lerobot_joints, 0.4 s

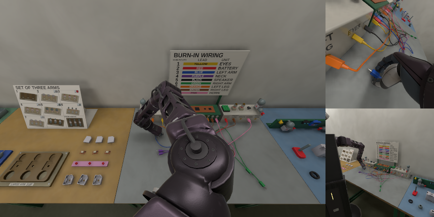R joints 70 52 -129 71 -90 65 5, 347 -431 14, 14 -6 -99, -92 -37 -11, 24, tips 13 21 104, 20 58 106, 5 58 105, -8 33 55, -18 33 50. Torso joints 750. Base. Head -60 46. Camera 91 -73 713, 35 -60 -72, -87 -50 0
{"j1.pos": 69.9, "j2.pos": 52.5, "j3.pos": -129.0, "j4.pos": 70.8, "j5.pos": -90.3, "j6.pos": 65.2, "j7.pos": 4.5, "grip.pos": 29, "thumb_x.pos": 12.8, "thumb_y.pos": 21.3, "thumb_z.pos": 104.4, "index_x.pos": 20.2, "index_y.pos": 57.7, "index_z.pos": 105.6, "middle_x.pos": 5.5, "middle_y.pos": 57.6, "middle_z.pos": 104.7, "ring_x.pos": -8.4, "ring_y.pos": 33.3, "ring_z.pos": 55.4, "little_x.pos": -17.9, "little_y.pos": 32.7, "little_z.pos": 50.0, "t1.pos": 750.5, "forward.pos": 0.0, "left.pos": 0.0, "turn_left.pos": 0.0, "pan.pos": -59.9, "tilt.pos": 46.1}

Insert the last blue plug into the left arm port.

{"j1.pos": 69.8, "j2.pos": 52.4, "j3.pos": -129.0, "j4.pos": 70.7, "j5.pos": -90.3, "j6.pos": 65.0, "j7.pos": 4.6, "grip.pos": 10, "thumb_x.pos": 12.9, "thumb_y.pos": 28.9, "thumb_z.pos": 104.4, "index_x.pos": 20.2, "index_y.pos": 47.2, "index_z.pos": 105.6, "middle_x.pos": 5.5, "middle_y.pos": 49.4, "middle_z.pos": 105.0, "ring_x.pos": -8.4, "ring_y.pos": 33.3, "ring_z.pos": 55.6, "little_x.pos": -17.7, "little_y.pos": 32.7, "little_z.pos": 50.0, "t1.pos": 750.3, "forward.pos": -0.1, "left.pos": 0.0, "turn_left.pos": 0.0, "pan.pos": -59.8, "tilt.pos": 46.1}
